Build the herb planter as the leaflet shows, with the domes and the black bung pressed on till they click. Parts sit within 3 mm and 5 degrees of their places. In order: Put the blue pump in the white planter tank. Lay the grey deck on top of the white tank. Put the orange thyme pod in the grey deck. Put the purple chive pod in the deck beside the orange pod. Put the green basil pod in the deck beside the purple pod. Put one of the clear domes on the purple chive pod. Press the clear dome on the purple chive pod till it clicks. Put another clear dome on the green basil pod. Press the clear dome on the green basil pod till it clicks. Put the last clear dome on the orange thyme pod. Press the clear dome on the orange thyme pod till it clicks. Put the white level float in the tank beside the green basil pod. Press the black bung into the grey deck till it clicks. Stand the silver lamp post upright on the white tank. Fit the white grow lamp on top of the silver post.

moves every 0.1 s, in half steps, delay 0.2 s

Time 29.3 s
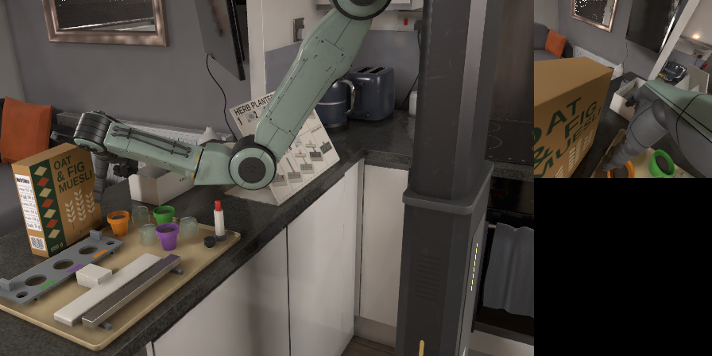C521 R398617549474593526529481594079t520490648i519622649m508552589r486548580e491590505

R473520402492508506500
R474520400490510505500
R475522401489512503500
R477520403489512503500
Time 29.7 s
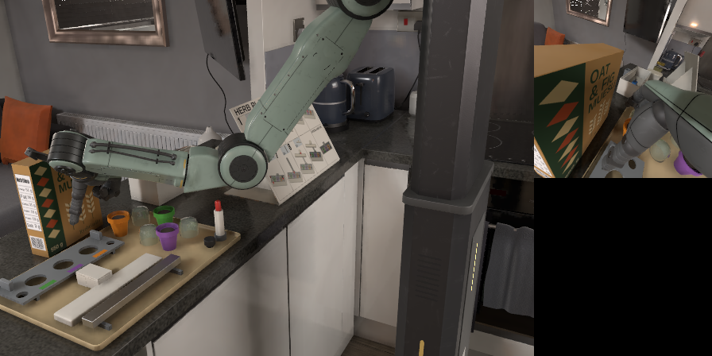C521 R391622527470592524535487593079t520490648i519622649m508552589r486548580e485586496

R480518406487512502500
R483518418487510500500
R486516442490510499500
R492516464494508500500
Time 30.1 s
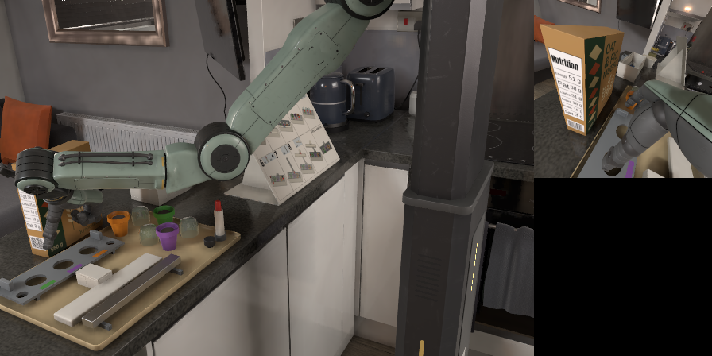C521 R386627505470593520544495589079t520490648i519622649m508552589r486548580e476576487

R496514484496502501500
R501510498
hold
hold
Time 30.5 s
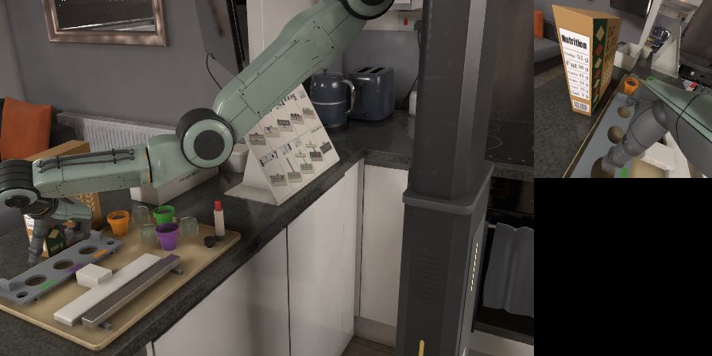C521 R384631495471594517549499587079t520490648i519622649m508552589r486548580e470568482

hold
R500506500
R500514500
R500524500
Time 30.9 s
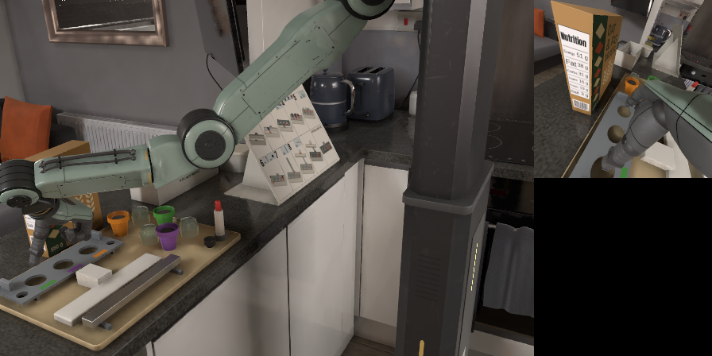C521 R384631496471594517549500587079t520490648i519622649m508552589r486548580e471569482

R500532500
R500536500
R498534499
R500524500
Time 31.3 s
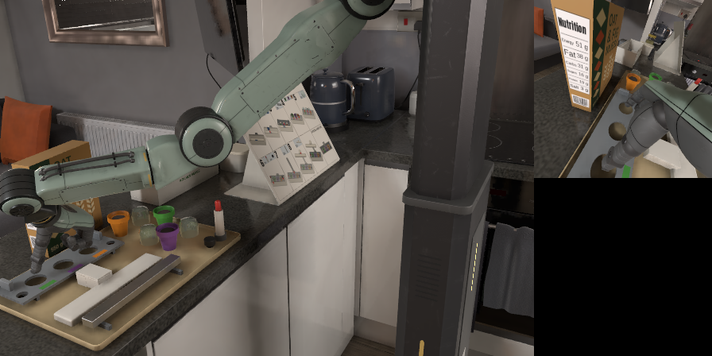C521 R384637496471594517549500587079t520490648i519622649m508552589r486548580e470567482

R500514500
R500506500
hold
hold
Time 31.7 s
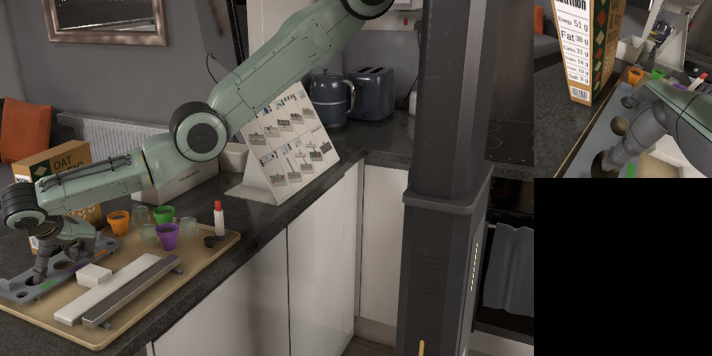C521 R384642496471594517549500587079t520490648i519622649m508552589r486548580e467565481

Rt500506501i500497501
Rt500507501i500495501
Rt500506500
Rt500504500i500497500
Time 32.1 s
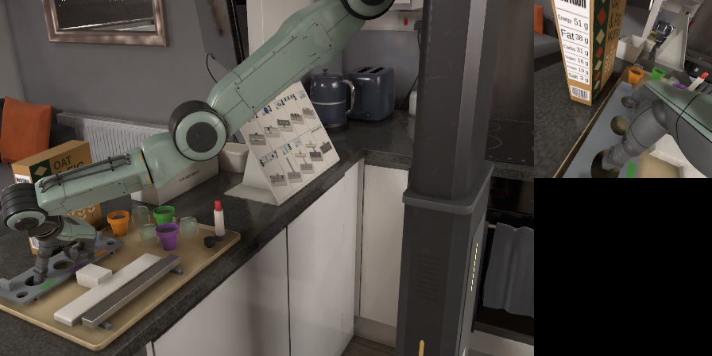C521 R384643496471594517549500587075t520493649i519620650m508552589r486548580e467564481

Rt500504500i500497500
Rt500505500i500497500
Ri500497500
Rt500504501i500497501
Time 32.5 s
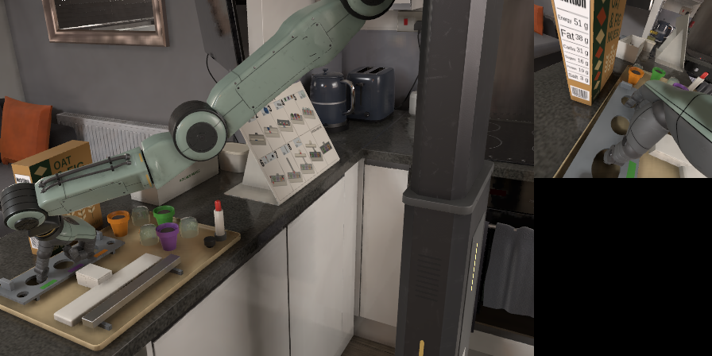C521 R384643496471594517549500587066t520498649i519615650m508552589r486548580e467564481

Rt500514501i501486502m500500497r500501497
Rt500524501i501476502m500499496r500500496
Rt501526500i502474501
Rt501526500i501474501m500500496r500500497
R500494500m500500496r500500497
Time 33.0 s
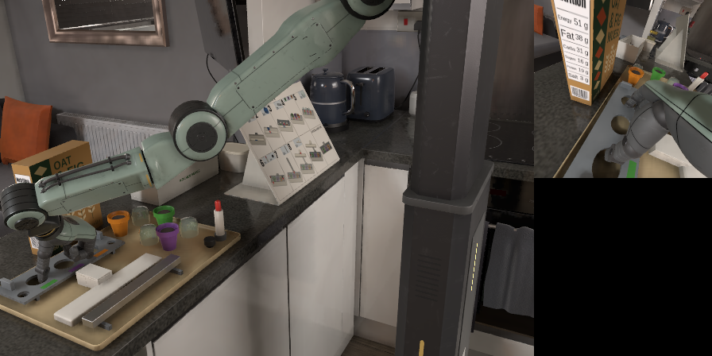C521 R384643496471594517549500587062t519501649i520613651m508552586r486549576e467564481

R500484500m500500496r500500497
R500466500m500500496r500501497
R502446501500496500500m500500496r500501497
R507438506500494500500
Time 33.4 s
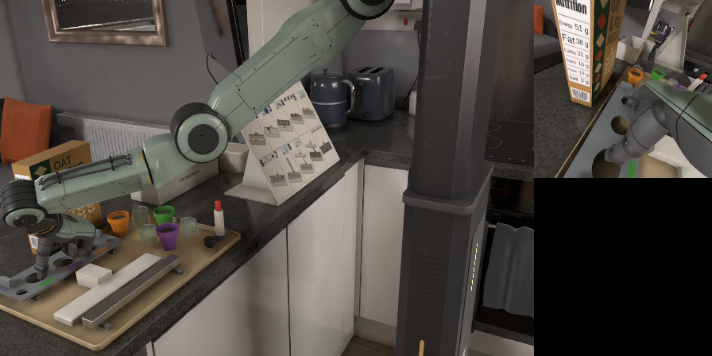C521 R384641496471594516549500587062t520501649i519612651m508552582r487548573e468565481

R512444514500492500500m500501497r500501497
R519448520500490500500
R526456533500488500500
R533466552502488501500m500501499r500502498
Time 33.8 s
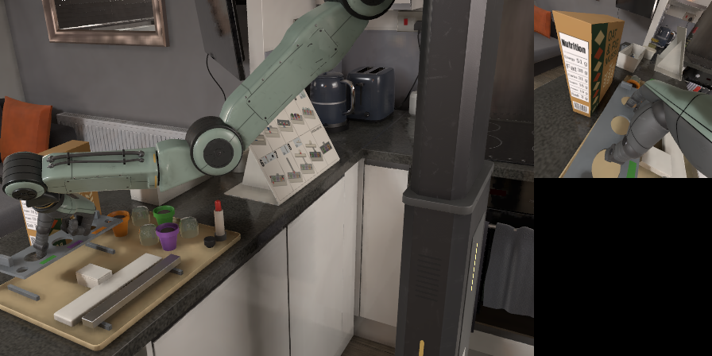C521 R385628497470594514544501590062t520501649i519612651m508552577r486550569e474573484

R538474568502488501500
R540480581502488501500
R542484590500490500500
R540488596500492500500
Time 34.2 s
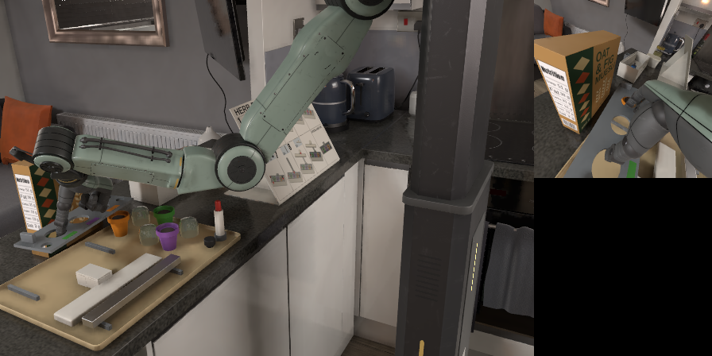C521 R393620510468594511535501594063t520501649i519612651m508554576r486552567e485584490

R540490597502492499500
R538492597502494499500
R536492596502496501500
R535492598
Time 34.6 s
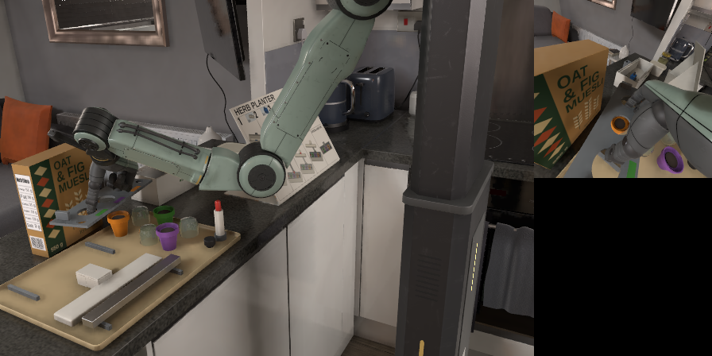C521 R402618531468594509528501596063t520501649i519612651m508554576r486552567e496592500

R535492600
R533494600
R533494598
R531492597502504501500
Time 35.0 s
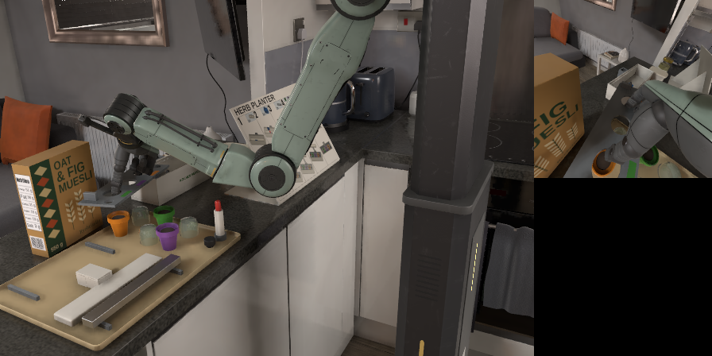C521 R410616553467594508527501596063t520501649i519612651m508554576r486552567e503596509

R531492599502506501500
R528494600502508501500
R527494598500508500500
R526494600500510500500
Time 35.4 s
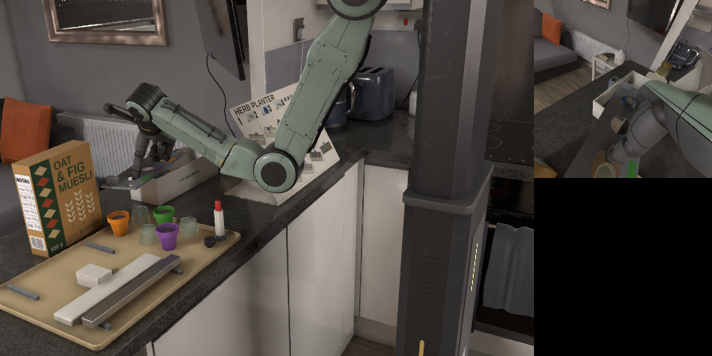C521 R417615575468594509529501596063t520501649i519612651m508554576r486552567e506597516

R526494600502512501500
R525496599502514501500
R522498601502514501500
R518504593502516501500
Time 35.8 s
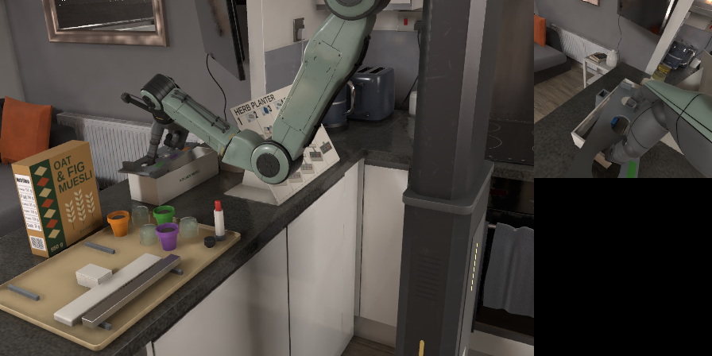C521 R423614598468594512537501593063t520501649i519612651m508554576r486552567e505595525

R512512579502518501500
R504524549502514499500
R501534519502510499500
R499526502502506501500
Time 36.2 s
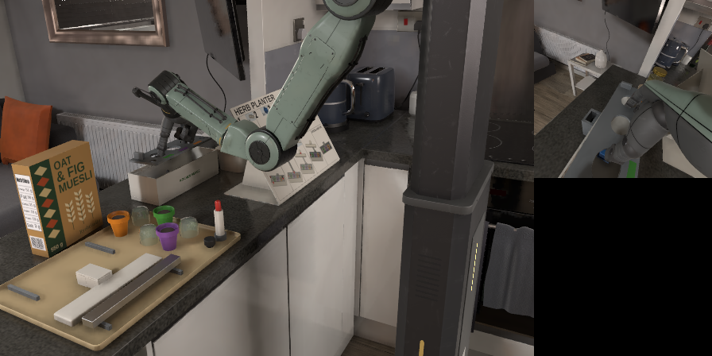C521 R426616617470594515548501588063t520501649i519613651m508554576r486552567e501591534

R499514498
R501506498
hold
hold
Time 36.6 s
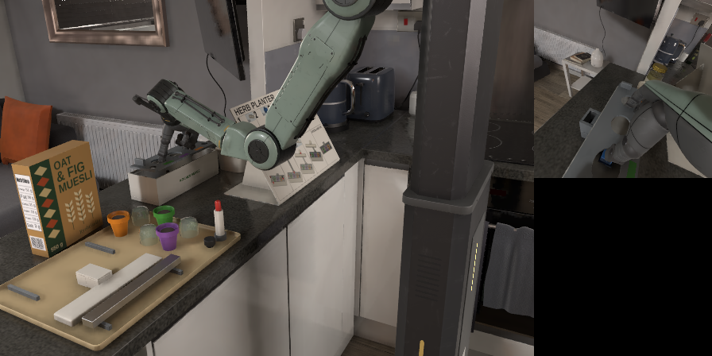C521 R426621619471594517551500586063t520501649i519612651m508554576r486552567e501591535

hold
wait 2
R498508499501500502500
R498516499
R498516499501500502500
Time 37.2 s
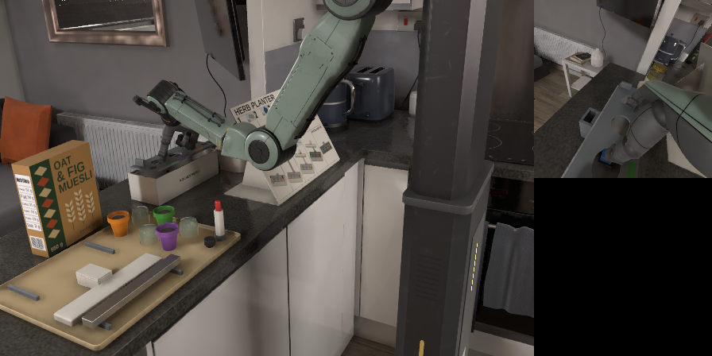C521 R426621619471594517551500586063t520501649i519612651m508554576r486552567e501591535

R498510499
R501512498
R502514501
R502510501
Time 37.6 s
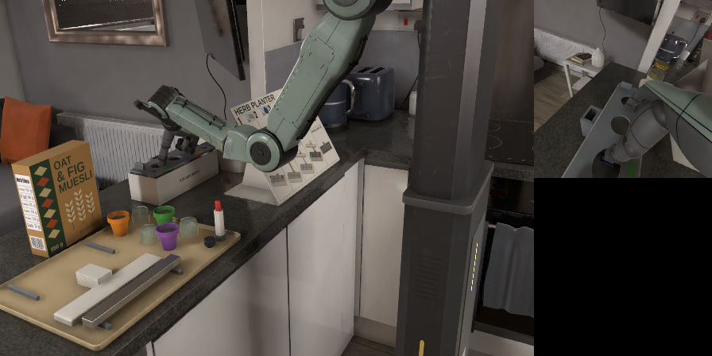C521 R426624619469593518551500586063t520501649i519612651m508554576r486552567e502591534

R500502500
hold
hold
Rt501520500i501481501
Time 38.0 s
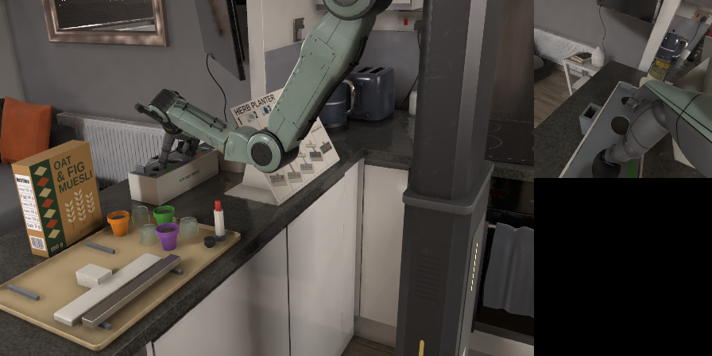C521 R426627619469593518551500586063t519501649i519612651m508554576r486552567e502592534

Rt500507501i500494501
Rt500499500i500501500
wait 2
Rt500499500i500500501
Rt500497500i500502500
Rt500497500i500502500
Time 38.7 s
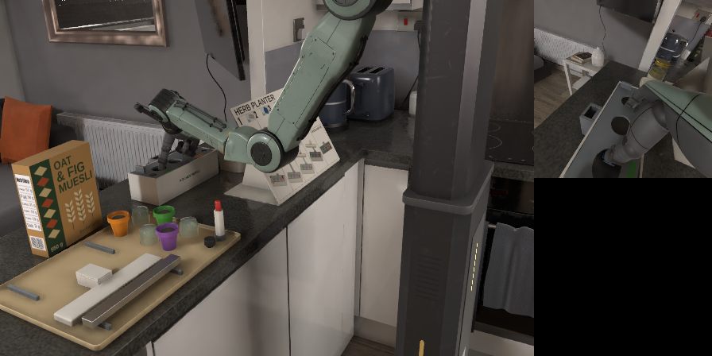C521 R426626619469593518551500586067t519499649i519615650m508554576r486552567e502592534

hold
R500490500i500503499
R500474500t500499500m500499503r500499502
R500454500t500498500m500499507r500498506
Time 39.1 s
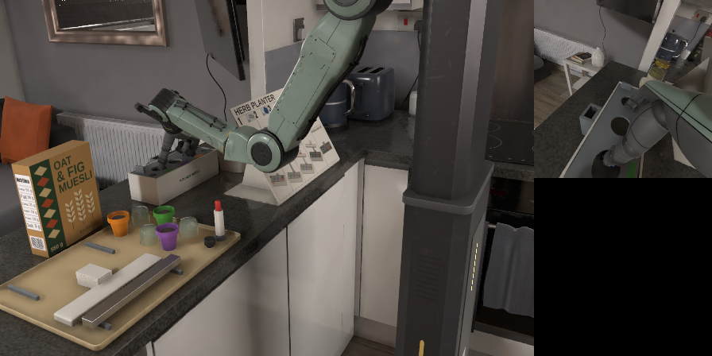C521 R426626619469593518551500586071t519496649i519617651m508554576r486552567e502592534

R501444498501498498500t500498500m500498509
R498458491506490495500i501505499m500499508r500499506
R499480483510480488500t501499500m500500506r500499506
R500492473513474485500m500501504r500499506
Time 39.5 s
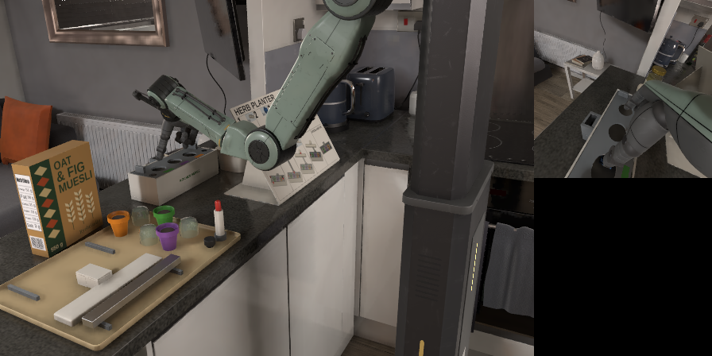C521 R426617618469593518550500587070t519494649i519614651m508552583r486550572e501591535

R498496464515472486500r500499504
R499498462515470486500
R499498462513470483500
R501498463515470484500
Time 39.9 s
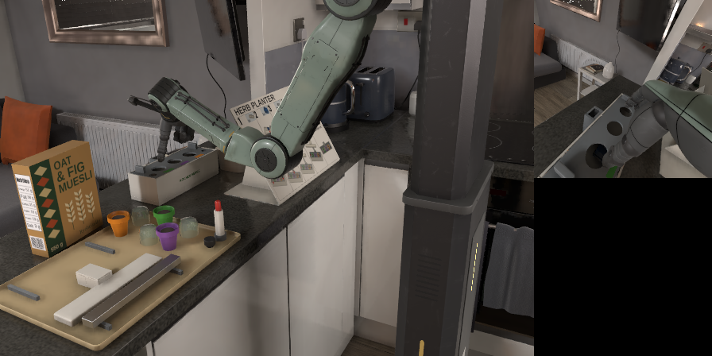C521 R426614612476594522530485594074t520493649i520619650m508552589r487549579e504594530

R499496462515470486500
R499498460513472485500
R499498460515472484500
R501500461515470484500
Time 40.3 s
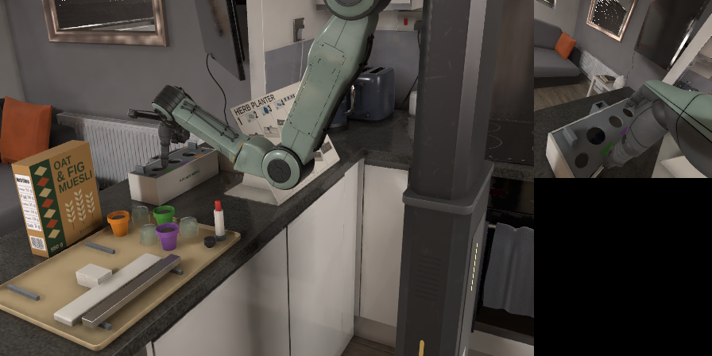C521 R426613604482594528505472596074t520493649i520619650m508552589r487549579e511598523

R499500460513470485500
R499498462513472485500
R499500460515472484500
R499500460515470484500
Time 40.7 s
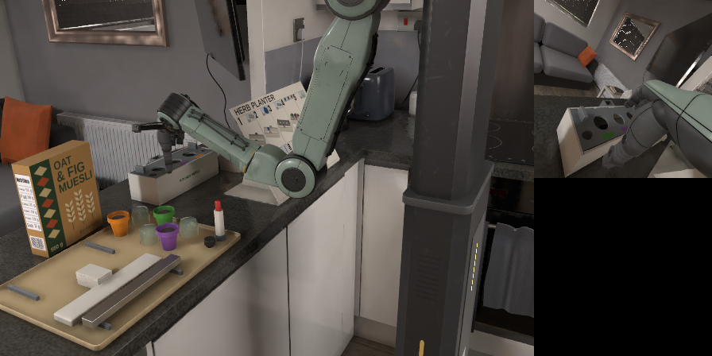C521 R426613595487593535479463590074t520493649i520619650m508552589r487549579e518601518

R499500460515470486500
R500502458515472486500
R498502458513472483500
R497502460513472483500
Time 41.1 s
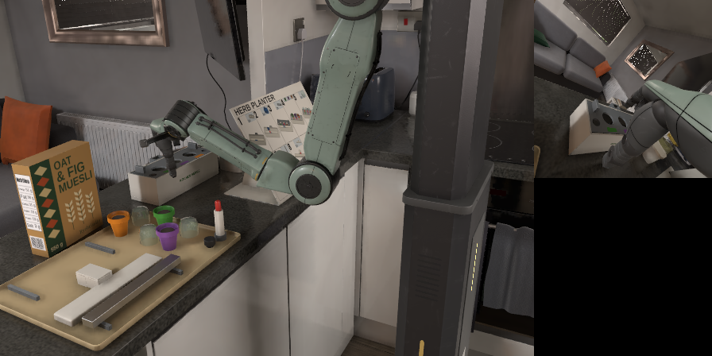C521 R426613586489589544455457578074t520493649i520619650m508552589r487549579e525604513

R498504458513470483500
R496502457515470486500
R496504457515472486500
R497504455513472483500
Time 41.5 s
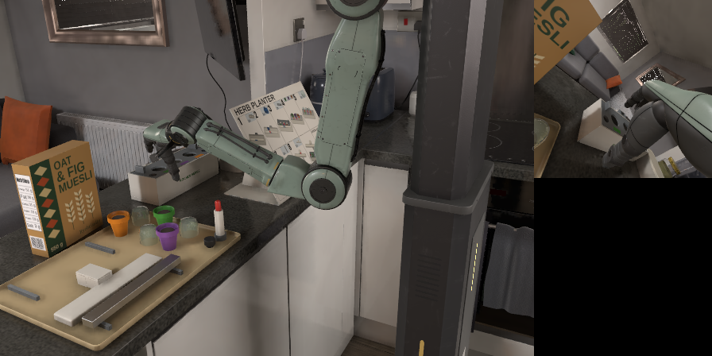C521 R426613577490585551433456560074t520493649i520619650m508552589r487549579e532605510

R495506455513472483500
R492506456513472483500
R490508455513472483500
R489508453513470483500
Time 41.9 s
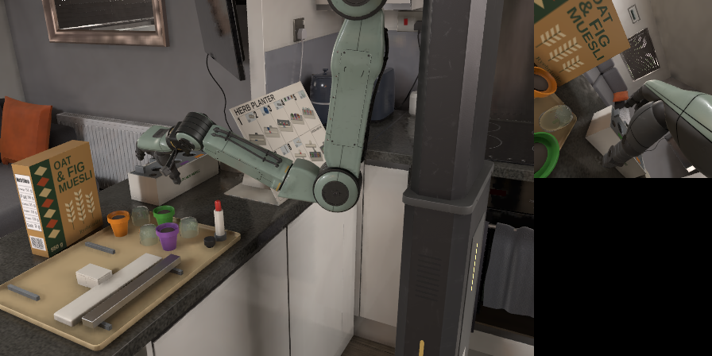C521 R424614567489580559417460539074t520493649i520619650m508552589r487549579e537606507

R488510450515470484500
R486510450515472484500
R481512451513472483500
R478514449513472483500
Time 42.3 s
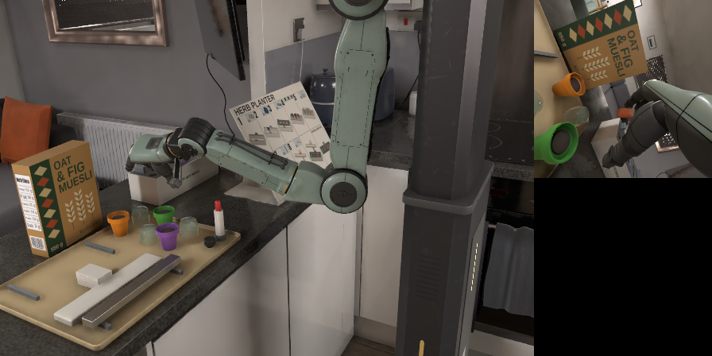C521 R422616557485574565406469514074t520493649i520619650m508552589r487549579e541606506

R474514446513472483500
R470516445511472483500
R467516444511472483500
R464518445513472483500
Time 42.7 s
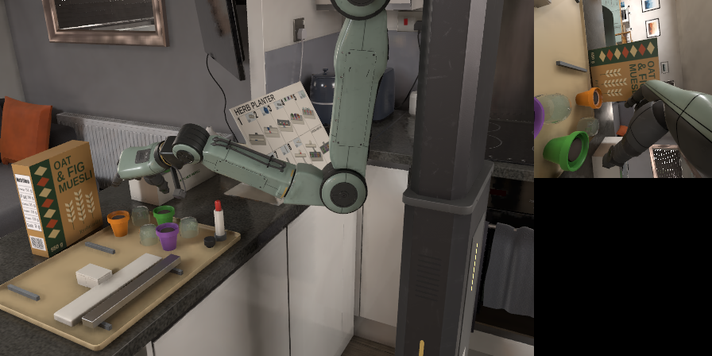C521 R416618545480569570402482491074t520493649i520619650m508552589r487549579e540606506

R464516447513474485500
R470512460508480486500
R480508475505486491500
R490508491501492496500
